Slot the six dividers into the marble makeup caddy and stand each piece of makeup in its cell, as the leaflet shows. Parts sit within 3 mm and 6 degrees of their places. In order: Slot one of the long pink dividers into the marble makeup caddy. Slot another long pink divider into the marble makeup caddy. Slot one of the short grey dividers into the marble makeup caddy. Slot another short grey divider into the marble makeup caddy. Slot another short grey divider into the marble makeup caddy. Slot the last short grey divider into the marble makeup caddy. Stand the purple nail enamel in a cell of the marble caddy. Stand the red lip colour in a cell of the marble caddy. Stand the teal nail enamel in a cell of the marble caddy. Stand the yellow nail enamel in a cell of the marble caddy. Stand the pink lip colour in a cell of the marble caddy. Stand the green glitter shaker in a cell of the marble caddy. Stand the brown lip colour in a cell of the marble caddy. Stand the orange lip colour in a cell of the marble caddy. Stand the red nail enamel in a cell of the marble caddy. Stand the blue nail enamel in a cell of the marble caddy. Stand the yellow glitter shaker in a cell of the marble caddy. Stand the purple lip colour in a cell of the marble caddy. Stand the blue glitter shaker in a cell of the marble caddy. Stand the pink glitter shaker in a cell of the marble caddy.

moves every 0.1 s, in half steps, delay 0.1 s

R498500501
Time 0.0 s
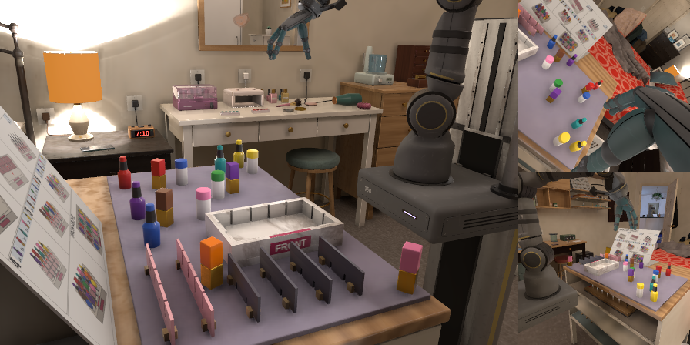C519 R522513523500600500406500465081t513490603i518589604m503590605e609476490

B505501503
B518502509
B533503515
B542504519
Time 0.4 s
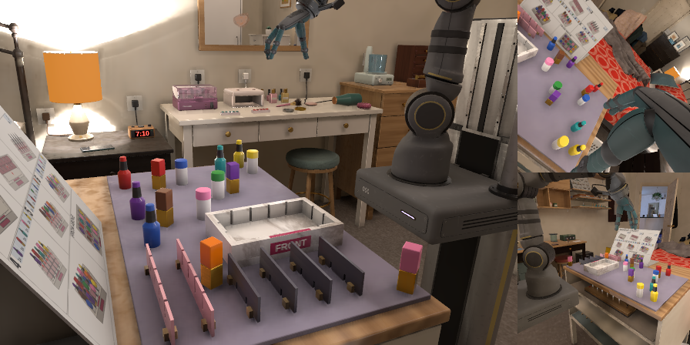C519 R518512520499600500407499464081t513490603i518589604m503590605e607476489

B538504518
B525503512
hold
hold
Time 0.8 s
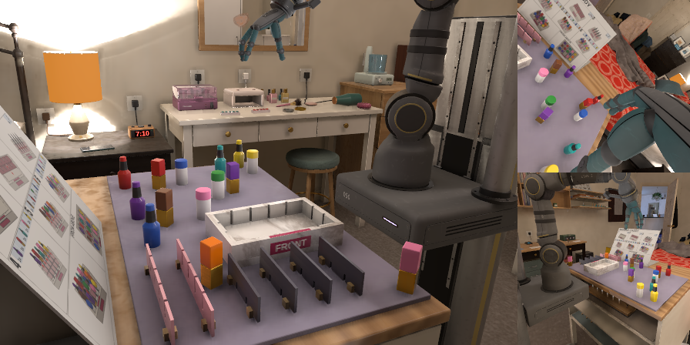C519 R504513509500600500408500460081t513490603i518589604m503590605e594476482

hold
hold
hold
R492506484t500505501i500495501m500494500
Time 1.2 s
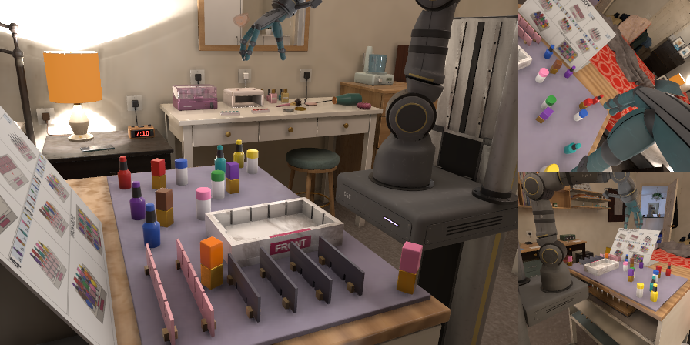C519 R505513509500600500408500460081t513490603i518589604m503590605e594476482

R483514467t500511501i500489501m500489500
R471528437500496500500t500511501i500487501m500488500
R463538417500494500500t500512500i500489500m500488500
R462546394500490500500t500511500i500489500m500488500
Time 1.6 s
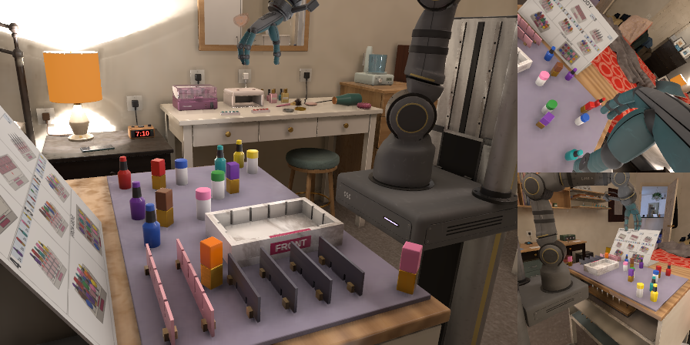C519 R502515503500600500409500459064t513501605i518576606m503578605e594476482

R461550382500488500500t500511500i500490500m500489500
R465552375500486500500t500504500i500498500m500499500
R468554372500486500500i500499500m500499500
R472554371498486501500i500499500m500499500
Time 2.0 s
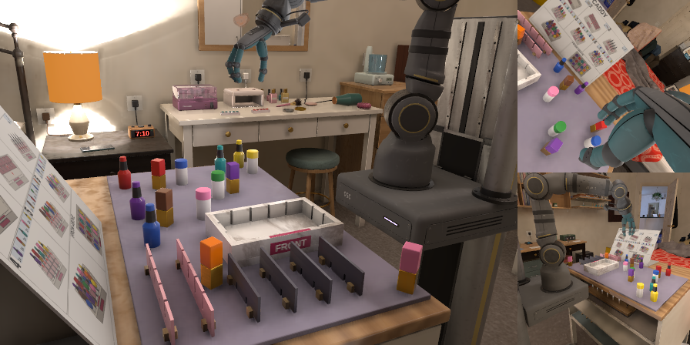C519 R496524483500600500412501453045t513511605i518568606m503569605e594476481

R476554372498484501500t500504500i500495500m500497500
R478554371498484501500t500502500i500498500
R480554371500484500500t500502500i500498500
R482554370501486502500t500501500i500501500m500499500
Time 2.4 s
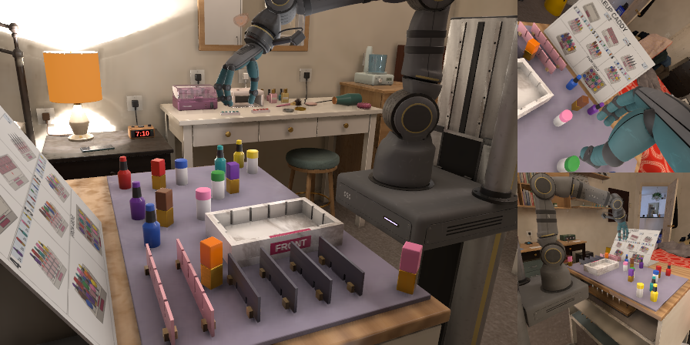C519 R492534461501600500416500445041t513512605i518565606m503566605e590475481

R486552369501486502500m500499500
R488552369498486501500
R490552368498484501500
R490554370498484501500
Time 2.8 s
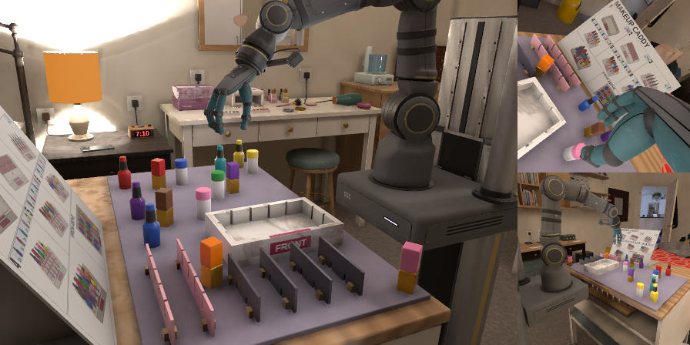C519 R489543438500600501421501438040t513513605i518565606m503565605e582476479

R490552370498484501500
R490554370498486501500
R490554368498486501500
R492554368501486502500
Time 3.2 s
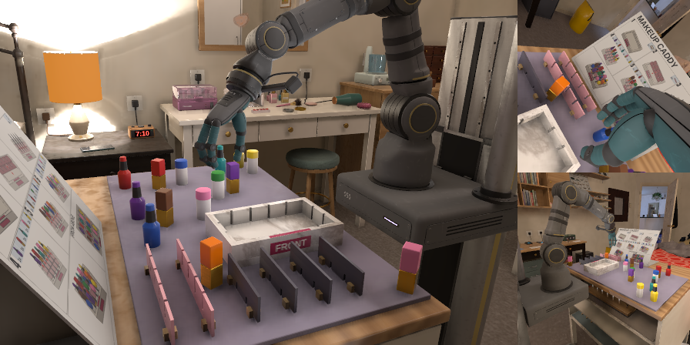C519 R488552415501600500427501431040t513513605i518565606m503565605e569478475

R491552372501486502500
R492552382
R492550401498494501500
R494546429
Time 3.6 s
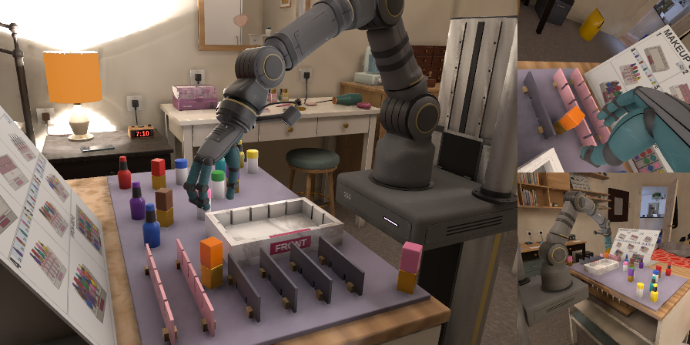C519 R487561394500600501432501426040t513513605i518565606m503565605e558485465

R496540460
R496526485
R497512497
hold
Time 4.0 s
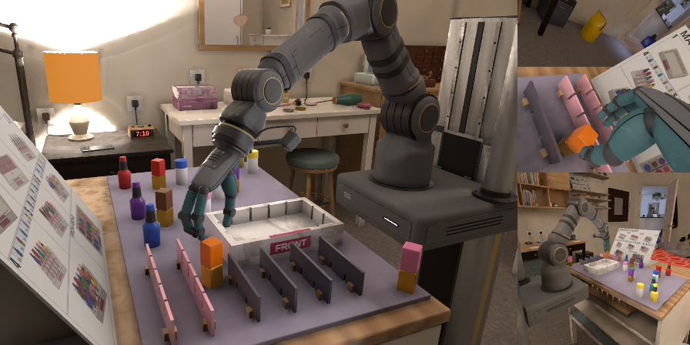C519 R486568386500600500433500426040t513513605i518565606m503565605e553490458

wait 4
R499498502
hold
hold
R496512501500504500500
R494526502500508500500
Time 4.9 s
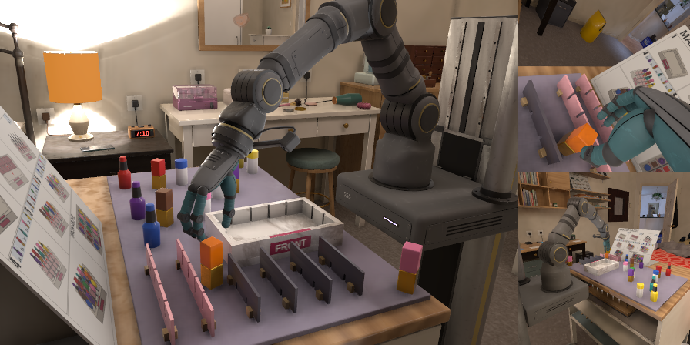C519 R486568386500600500433500426040t513513605i518565606m503565605e553490458

R496536501
R498534501
R498522501500502500500
hold
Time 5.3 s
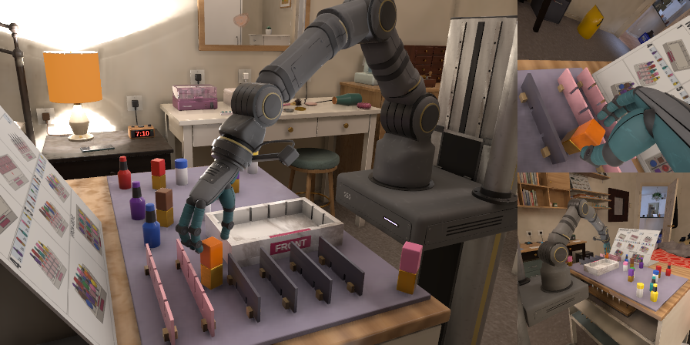C519 R485573386500600500430500428040t513513605i518565606m503565605e552492456

hold
hold
Rt501507500i500496500m500497500
Rt499505501i501498501m499498501
Rt499505500i501498500m499498500
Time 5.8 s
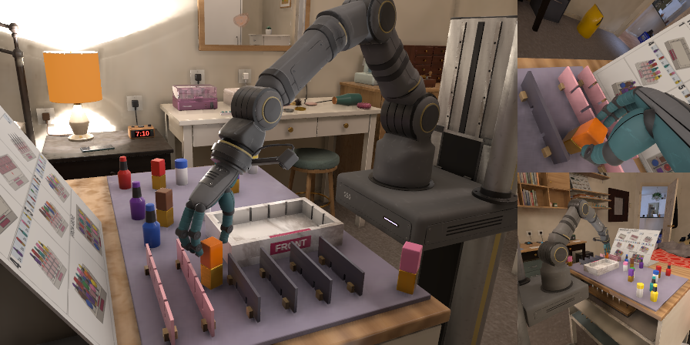C519 R485574386500600500430500429035t513516605i518564606m503564605e552492456

Rt500505500i501498501m499498501
Rt501506500
Rt501505500i500498501m500498501
Rt501505500i500498501m500498501
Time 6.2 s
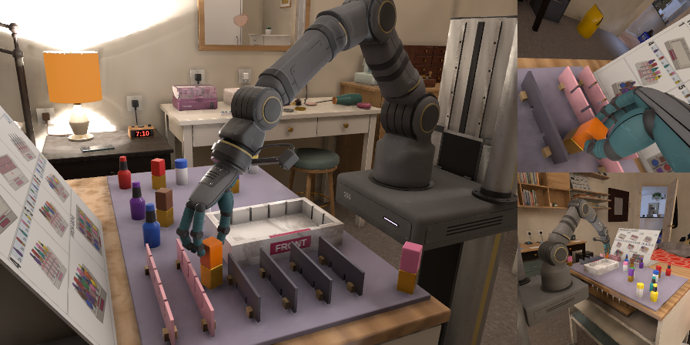C519 R485574386500600500430500429027t513522605i519562607m502562607e552492456

Rt501506499i500497500m500498500
Rt501506499i500496499m500497500
Rt500507499i500495499m501497500
Rt499507499i500495499m501497500
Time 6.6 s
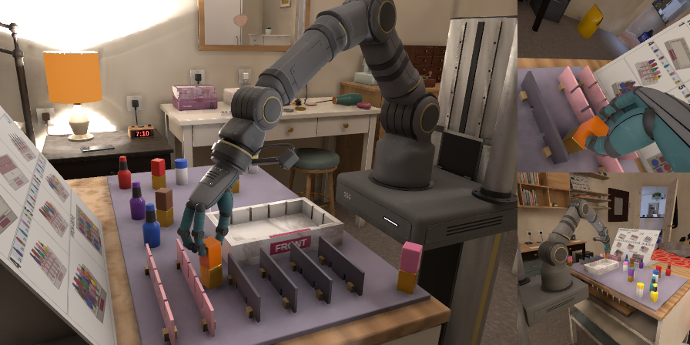C519 R485574386500600500430500429022t514526605i519560607m502560607e552492456

Rm501496500
Rt500507498m501496499
R501498502
R501486502m500496499
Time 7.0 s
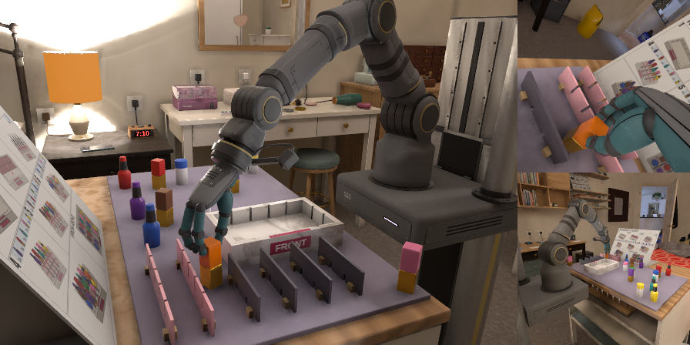C519 R485574386500600500430500429021t513526605i519559607m504560608e552492456

R501472502
R497448503
R496430507
R489412520
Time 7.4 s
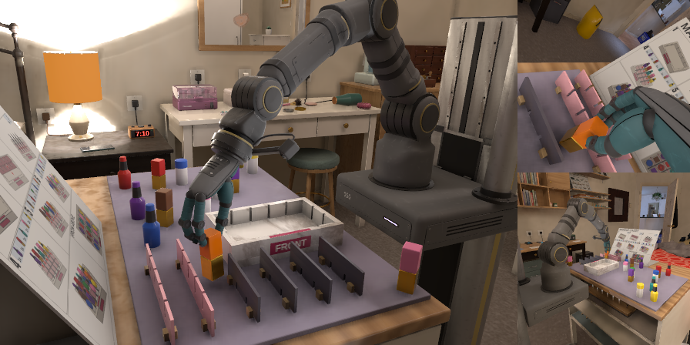C519 R485569386500600500430500429021t513526605i519559607m503560608e553491457

R483412531
R480456542
R478512543
R484558533
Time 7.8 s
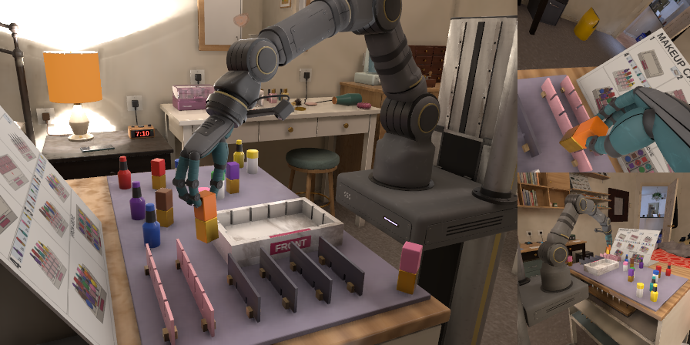C519 R483557392500600500430500428021t513526605i519559607m503560608e556487461

R490572517
R496562507
R499546502
R499524502
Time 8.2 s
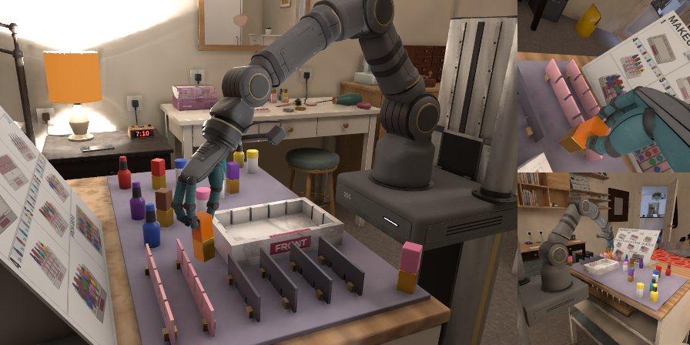C519 R481568395500600500430500428021t513526605i519559607m503560608e552489462

hold
hold
hold
R501510504498500507500
R502518506497500513500
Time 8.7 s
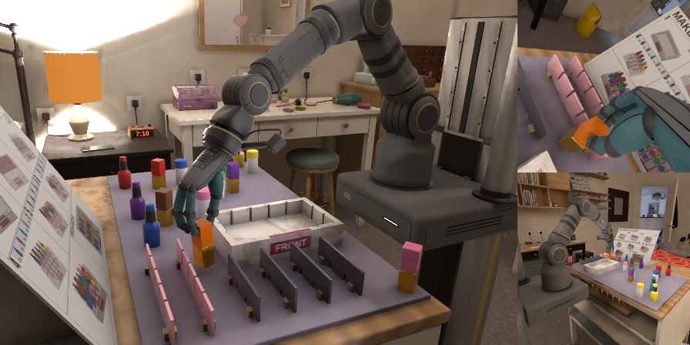C519 R481570395500600500430500428021t513526605i519559607m503560608e551490461

R504524507
R503522503
R501516502501500502500
hold
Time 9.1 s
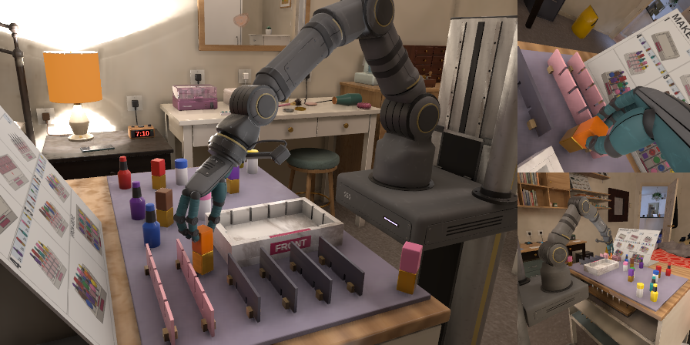C519 R481574395494600499430495429021t513526605i519559607m503560608e552490461

hold
hold
Rt499496500i500503500m500503500
Rt500496500
Rt500496500i500504500m500503500
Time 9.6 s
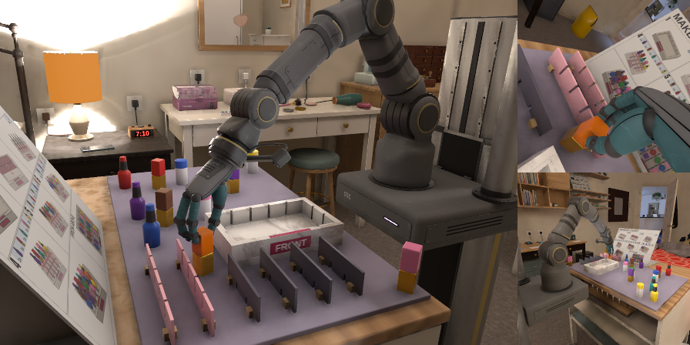C519 R481574395494600499430495429023t513525605i519560607m503560608e552490461

Rt500496500
Rt499497499i499502499m500502499
Ri499502499m500502499
Rm500502499
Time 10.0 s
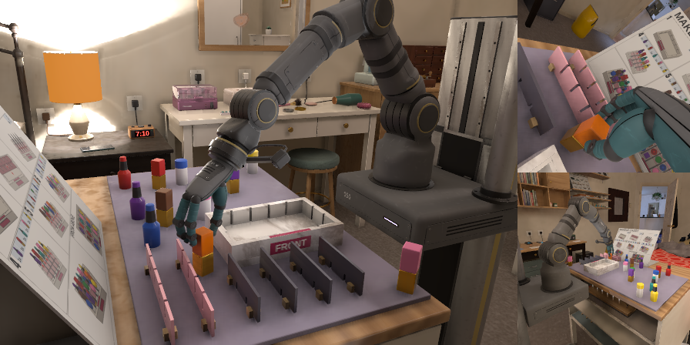C519 R481575395494600499430495429031t512520605i519564607m503563607e552490461

hold
hold
Rt500501500m500500499
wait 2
R500482500t501497500i499497499m500497499
R499464498500502500500
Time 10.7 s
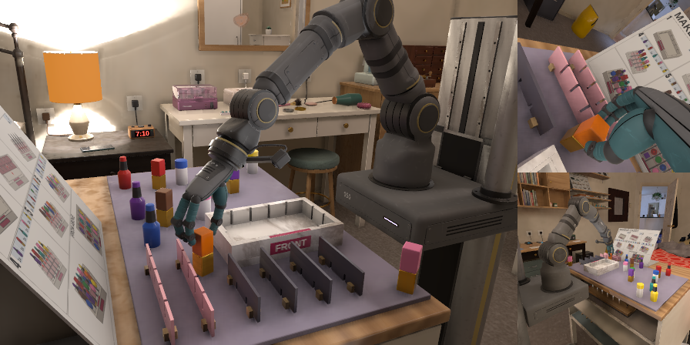C519 R481575395494600499430495429032t512520604i518565606m503565606e552490461

R497452482499514498500m500498500
R495454464499526496500i500499500
R493474444498538494500
R491496436500544494500
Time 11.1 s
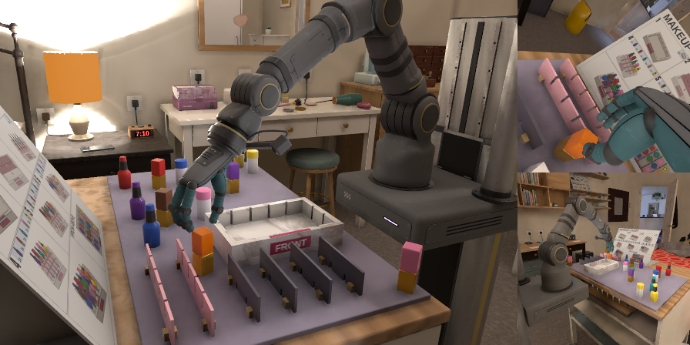C519 R481568392496600499424496435033t513517604i518562605m503562605e555489458

R492520438500546494500
R492538446500542494500
R495546464499530496500
R497542480
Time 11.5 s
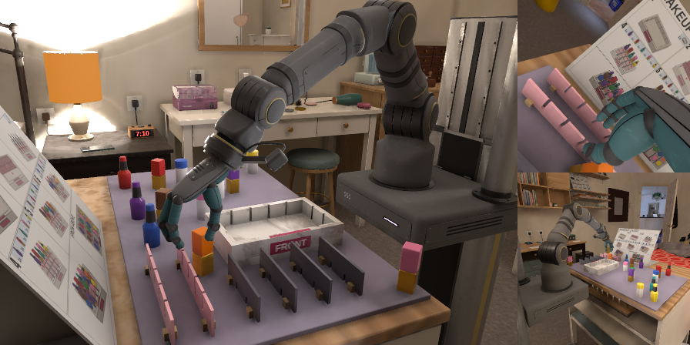C519 R480571382500600500410500457033t513517604i518562605m503562605e558496445

R498528492
hold
hold
hold
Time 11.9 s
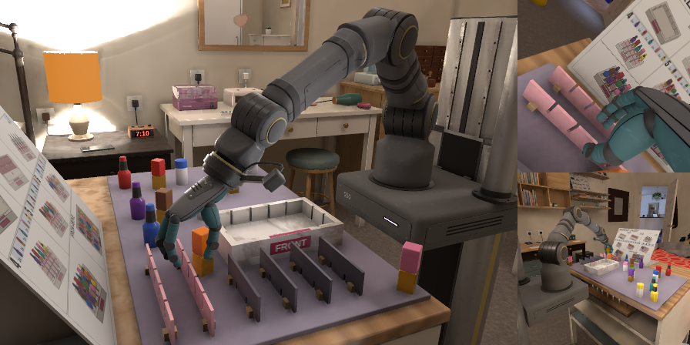C519 R479576379500600500408500461033t513517604i518562605m503562605e558500440

R499516502t500502500i500498500m500497500
R496532501t500504500i500495500m500495500
R496544501m500495500
R496542501t500503500i500496500m500496500
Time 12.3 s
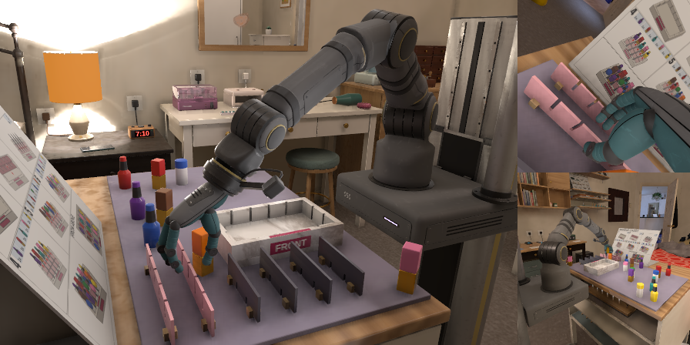C519 R479579379500600500408500461027t513519604i518559605m503559605e557501439

R499528502t500499500i500499500m500499500
Rt500504499i500497499m500498499
Rt500501500i500499500m500499500
Rt500501500i500499500m500499500
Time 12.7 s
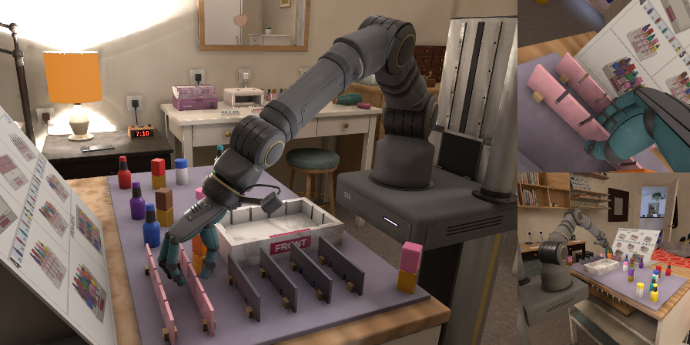C519 R479584379500600500408500461021t513522604i518555605m503556605e556503438

Rt500505499i500496499m500498499
Rt500504500i500497500m500496500
Rt499504501i501497500m500496500
Rt499503501i501497500m500496500
Rt500505500i500497500m500495499
